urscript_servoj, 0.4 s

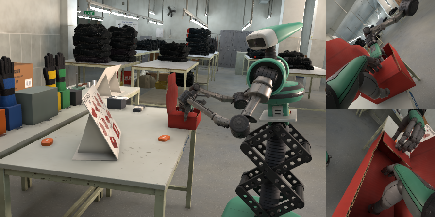R joints 45 13 -34 84 59 -82 -58, 521 3 795, 11 2 -99, -3 100 2, 96, tips 17 -11 122, 21 106 124, 4 105 125, -13 107 122, -28 104 102. L joints 21 35 -6 106 88 -76 -61, 480 152 864, 18 -37 -91, -18 90 -40, 62, tips 15 -9 125, 21 -87 125, 4 -84 125, -12 -85 122, -28 -87 109. Torso joints 216. Base. Camera -86 1941 1305, 36 -91 -21, -92 -38 5
servoj([0.7807, 0.2203, -0.5947, 1.4731, 1.0274, -1.4288, -1.0139]) # right
rq_move(0) # right
set_thumb([0.017, -0.011, 0.122]) # right
set_index([0.021, 0.106, 0.124]) # right
set_middle([0.004, 0.105, 0.125]) # right
set_ring([-0.013, 0.107, 0.122]) # right
set_little([-0.028, 0.104, 0.102]) # right
servoj([0.3709, 0.6099, -0.1084, 1.8540, 1.5408, -1.3199, -1.0565]) # left
rq_move(91) # left
set_thumb([0.015, -0.009, 0.125]) # left
set_index([0.021, -0.087, 0.125]) # left
set_middle([0.004, -0.084, 0.125]) # left
set_ring([-0.012, -0.085, 0.122]) # left
set_little([-0.028, -0.087, 0.109]) # left
set_torso([0.216])
set_base([0.000, 0.000, 0.0000])

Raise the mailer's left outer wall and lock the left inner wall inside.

servoj([0.7807, 0.2170, -0.6068, 1.4488, 1.0219, -1.4322, -1.0253]) # right
rq_move(26) # right
set_thumb([0.018, -0.008, 0.122]) # right
set_index([0.021, 0.107, 0.124]) # right
set_middle([0.007, 0.100, 0.127]) # right
set_little([-0.029, 0.105, 0.103]) # right
servoj([0.5148, 0.6494, -0.2874, 1.8773, 1.3310, -1.3916, -0.8677]) # left
rq_move(94) # left
set_index([0.021, -0.084, 0.125]) # left
set_middle([0.004, -0.085, 0.125]) # left
set_base([0.000, 0.000, 0.0005])
